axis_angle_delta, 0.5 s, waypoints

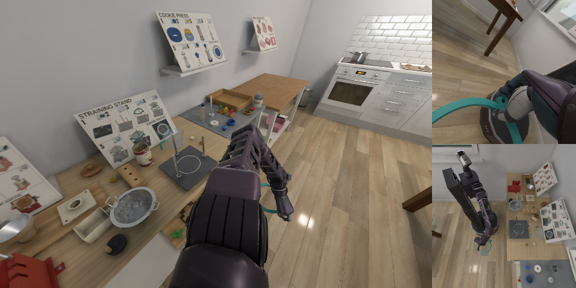R -165 -449 706, 0 0 -100, -55 84 0, 25, tips 11 14 104, 21 47 106, 5 56 105, -9 36 47, -18 35 43. Base. Head -77 40. Camera 67 -87 1384, 17 -74 -65, -98 -22 0

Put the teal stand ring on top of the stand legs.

position: 0.0 0.0 5.0; rotation: -0.80 -0.60 -0.02 0.1; gripper: 0.9; thumb: 0.4 2.3 -0.6; index: -0.3 -1.0 -0.4; middle: 0.0 -1.5 -0.6; ring: 0.0 0.0 0.0; little: 0.0 0.0 0.0
